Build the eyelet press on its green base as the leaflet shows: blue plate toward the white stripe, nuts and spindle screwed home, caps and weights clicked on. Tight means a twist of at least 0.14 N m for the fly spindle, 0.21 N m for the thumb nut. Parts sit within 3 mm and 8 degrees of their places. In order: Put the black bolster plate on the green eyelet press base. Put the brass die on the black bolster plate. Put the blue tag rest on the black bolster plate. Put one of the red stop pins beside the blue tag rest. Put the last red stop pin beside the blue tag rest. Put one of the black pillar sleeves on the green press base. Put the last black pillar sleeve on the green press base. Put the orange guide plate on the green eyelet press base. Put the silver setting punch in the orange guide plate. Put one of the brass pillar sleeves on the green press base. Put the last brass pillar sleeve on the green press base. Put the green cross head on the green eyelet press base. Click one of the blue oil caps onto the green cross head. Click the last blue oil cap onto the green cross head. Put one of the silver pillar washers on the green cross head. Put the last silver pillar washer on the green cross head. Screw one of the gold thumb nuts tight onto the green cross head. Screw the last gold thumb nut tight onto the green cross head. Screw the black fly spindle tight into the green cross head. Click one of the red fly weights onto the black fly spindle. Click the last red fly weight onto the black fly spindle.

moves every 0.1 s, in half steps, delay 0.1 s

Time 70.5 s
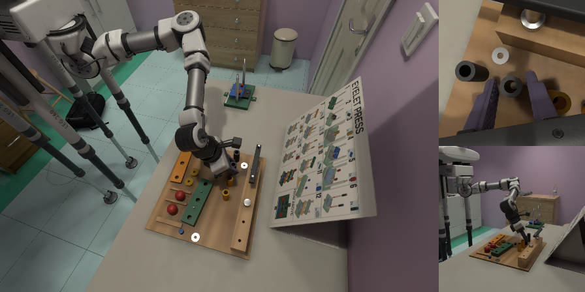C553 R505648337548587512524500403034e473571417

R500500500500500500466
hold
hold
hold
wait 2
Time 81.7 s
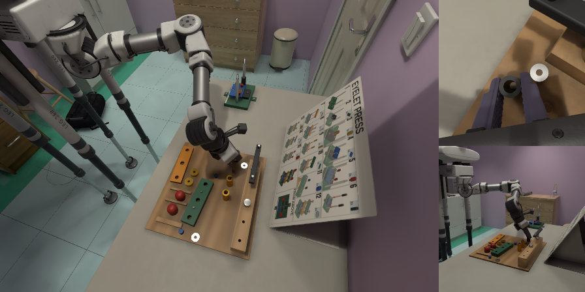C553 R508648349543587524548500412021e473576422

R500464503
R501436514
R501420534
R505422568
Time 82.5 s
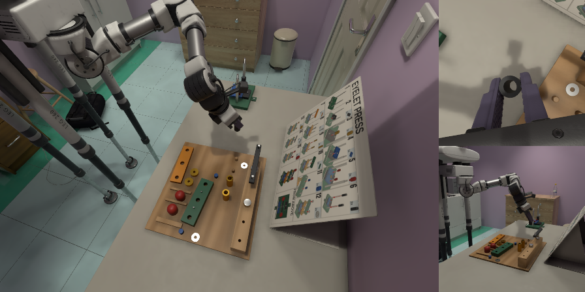C553 R510626370544587523547500412021e466563442

R507446619500502500500
R507446619
R509444617
R509444617501502501500
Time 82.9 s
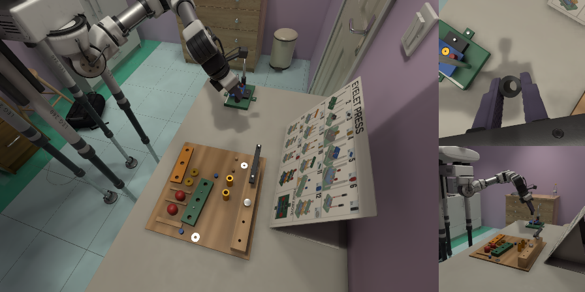C553 R512614395544587522546499411021e452558463

R508448614
R507462604
R506482590501500499500
R504504558
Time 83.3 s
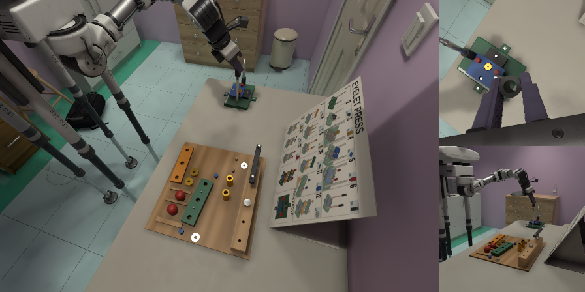C553 R513605417544587522545500411021e436555477

R502516527
R500514508
hold
R500500500
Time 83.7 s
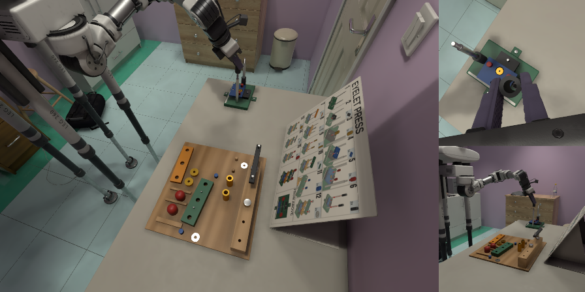C553 R514607423544587522545500411021e431557481

hold
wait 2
R499504499
R499510499500502500500
R499518499
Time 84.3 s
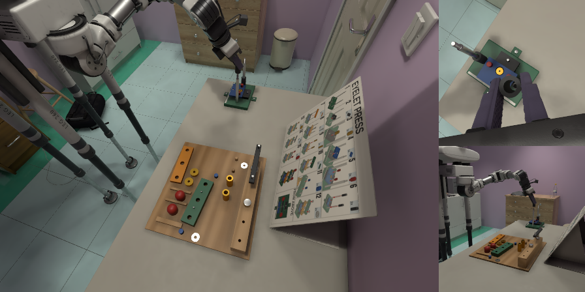C553 R514608423544587522545500411021e431557481

R500524500
R500528500
R500532500
R500540500
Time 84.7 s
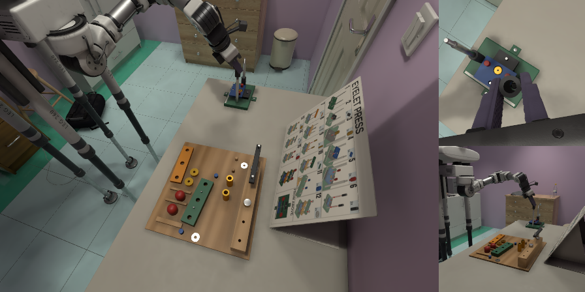C553 R513612423544587522544500410021e432559482

R500552500
R500564500
R500572500
R500576500
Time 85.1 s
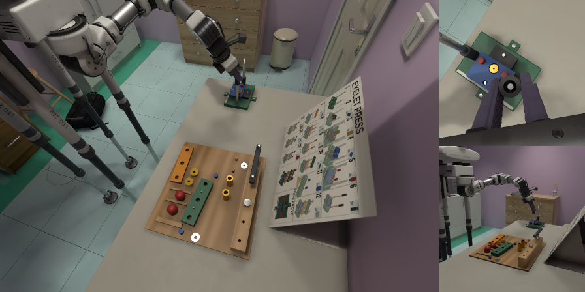C553 R514623423545587522544500410021e433564482

R500576500
R500574500
R500566500
R500548500
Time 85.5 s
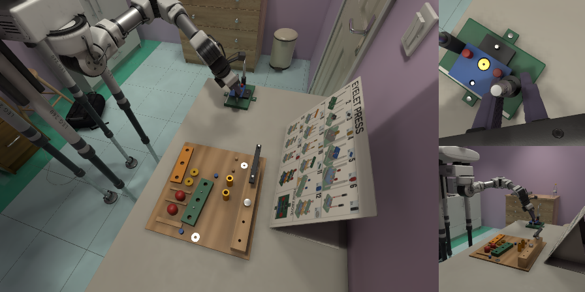C553 R513638422544587522544500410021e435572482

R500530500
hold
hold
hold
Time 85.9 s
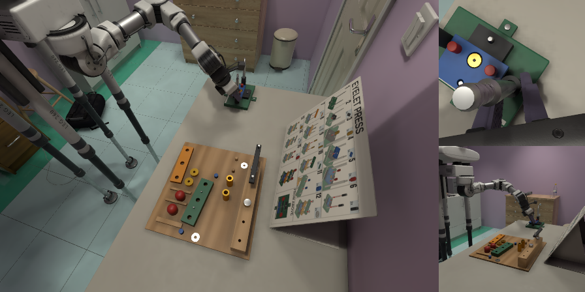C553 R513646423545587522544500410021e436576482

R500500500500500500510
R500500500500500500509
hold
hold
hold
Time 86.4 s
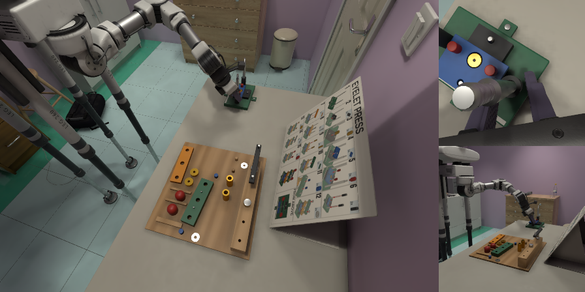C553 R513646422545587522544500410030e436576482

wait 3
R500484500
R500462500
R500424500
R497396500
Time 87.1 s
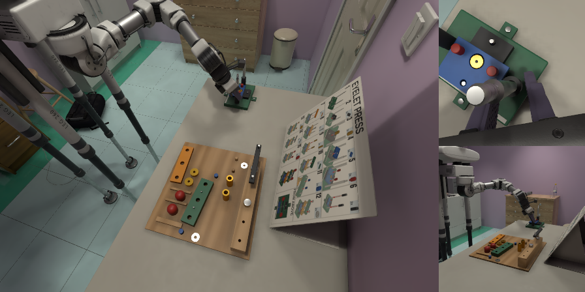C553 R514642422545587522544500410030e436574482

R497380500
R497382497499502501500
R491404483499512504500
R478434468497526506500
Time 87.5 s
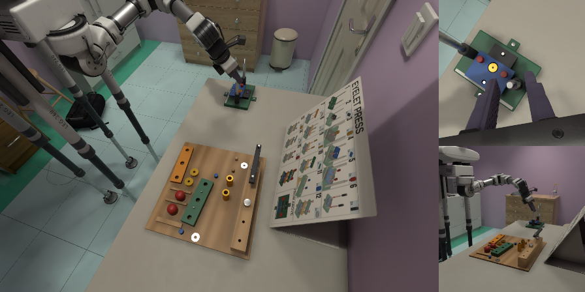C553 R513619422545587521543500410030e432563482

R466478449497542509500
R455512434498556511522
R445536419499568516500
R437544409499576518500
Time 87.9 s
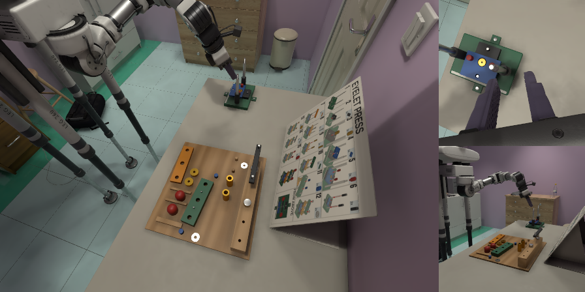C553 R506612413543590508517500402030e430561483

R434546403501580520500
R433546405505580518500e540538480
R433546402508580518500
R433546402509580517500
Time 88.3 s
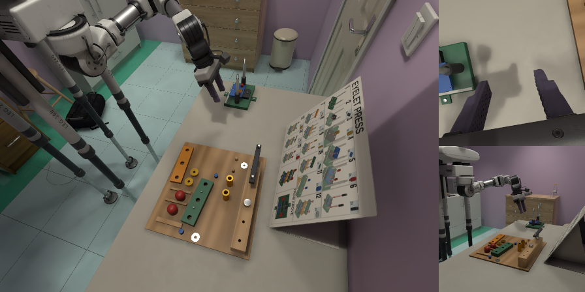C553 R493621394530595488463500407052e435568482

R433546402510580515500
R433546405513580512500
R433546405515580511500
R433546405516580509500
